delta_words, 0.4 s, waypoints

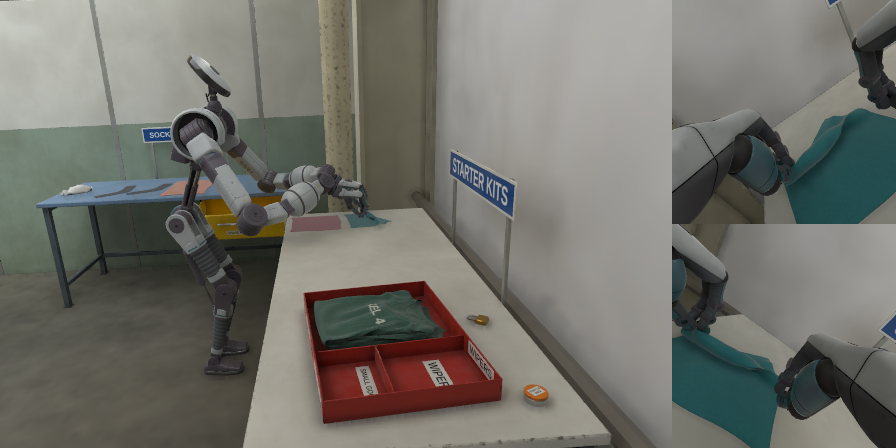R 98 672 2349, 32 95 4, 94 -33 13, 0, tips 20 51 151, 31 64 154, 6 62 153. L 105 675 2561, 33 94 -3, -94 33 6, 0, tips 23 -53 151, 30 -70 154, 6 -65 151. Base. Camera 1539, -1 29 96, 100 4 0

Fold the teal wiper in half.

R right 13 tipleft 2 open 37t500474501i499524501m500528502 L right 12 up 6 near 1 tipleft 2t502481492i499517493m500503499
